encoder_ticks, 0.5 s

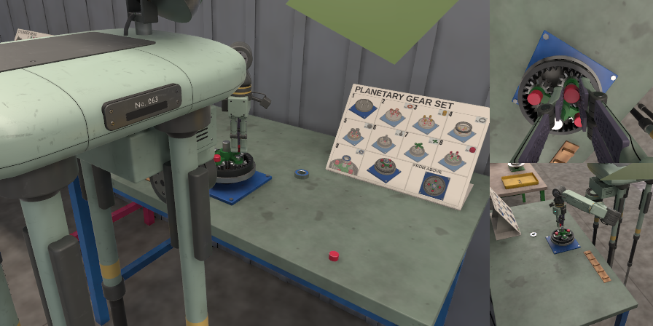R joints -84 105 61 131 60 101 7, 526 76 137, 0 -1 -100, -87 -50 0, 20. Torso joints 621. Base. Camera -328 -575 600, 72 54 -44, 60 -80 1
1089,3239,2745,3534,2726,3192,2127,20,621,0,0,2048

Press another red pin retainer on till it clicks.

1080,3228,2758,3547,2742,3187,2131,9,621,0,0,2048
